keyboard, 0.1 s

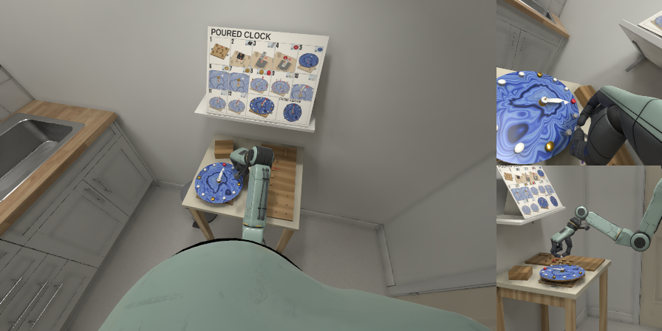R -40 736 529, 0 100 5, -56 -4 82, 0, tips 22 41 129, 25 68 131, 8 53 76, -13 50 68. Base. Head -17 53. Camera 822, 0 80 61, 100 0 0

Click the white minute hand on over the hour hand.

> a17 s4 q7
